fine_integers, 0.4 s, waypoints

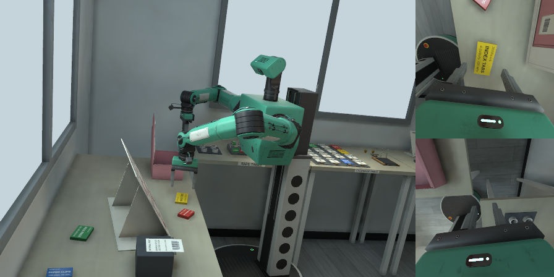R 367 -391 146, -1 0 -100, 0 -100 0, 36. L 504 193 69, 0 0 -100, 96 -29 0, 82. Base. Camera 942 1789 737, -30 -92 -26, -95 28 12
36694,-39104,14646,-31381,14,113,3571,50436,19320,6921,25196,18745,56,8203,0,0,0

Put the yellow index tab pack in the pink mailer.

36694,-39089,14631,-31376,14,115,3571,50340,19603,1514,25203,18745,50,7903,-2,-11,-2
